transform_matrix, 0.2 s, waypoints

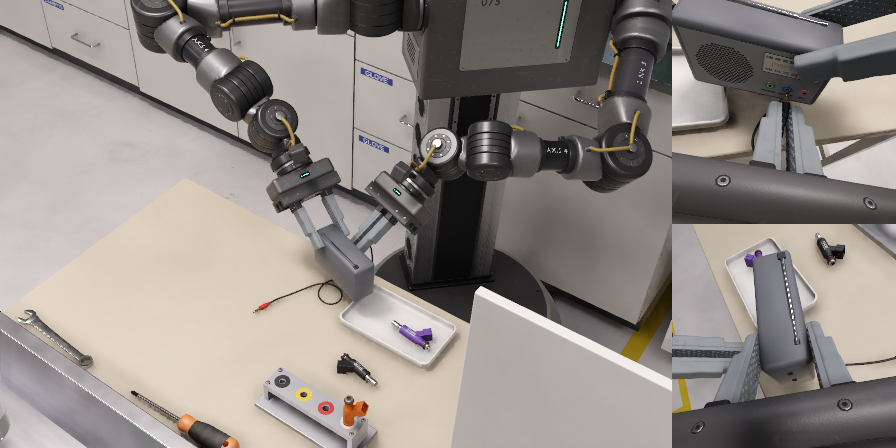R 444 -396 97, 72 36 -59, 44 -90 0, 40. L 431 -344 60, 36 -75 -56, -90 -44 1, 6. Camera 1508 -554 1103, -73 11 -67, 15 99 0
right matrix: 0.530 0.440 0.725 0.444 0.256 -0.898 0.357 -0.396 0.808 -0.004 -0.589 0.097; gripper: 0.040
left matrix: 0.250 -0.899 0.360 0.431 -0.500 -0.438 -0.747 -0.344 0.829 0.007 -0.559 0.060; gripper: 0.006

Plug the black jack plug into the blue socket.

right matrix: 0.532 0.455 0.714 0.442 0.246 -0.890 0.384 -0.391 0.810 -0.029 -0.585 0.097; gripper: 0.030
left matrix: 0.246 -0.897 0.366 0.436 -0.499 -0.441 -0.746 -0.355 0.831 0.001 -0.556 0.060; gripper: 0.000
